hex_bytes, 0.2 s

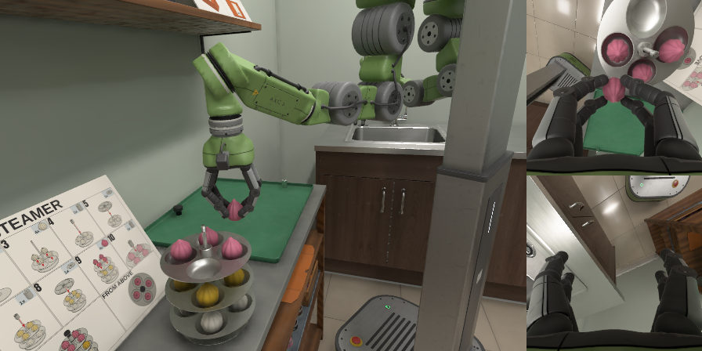R 465 278 1468, 0 100 0, -73 0 -68, 126, tips 18 -74 147, 18 74 147, -18 74 147, -18 -74 147. L -70 265 570, 1 100 4, -100 0 5, 15, tips 19 15 145, 18 -16 145, -18 -18 146, -18 18 146. Base. Camera 490, -2 33 94, 100 5 0

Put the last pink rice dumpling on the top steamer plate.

8048047FD800800800000800800800800800800800800800800800800A4783F7CA7FC81479CE51800800800800800800800800800800800800800800800
